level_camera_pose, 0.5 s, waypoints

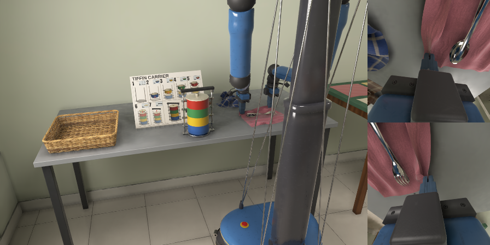R 504 678 1689, -2 100 7, -20 -7 98, 2. L 325 696 1650, -1 100 2, 20 2 -98, 2. Base. Camera 715, -2 42 91, 100 4 0
R626670672498600507480493598002 L581674663499600502520502402002 B500500500

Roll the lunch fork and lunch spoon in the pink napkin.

R628663665496598518481482596003 L583665656494597524519525405001
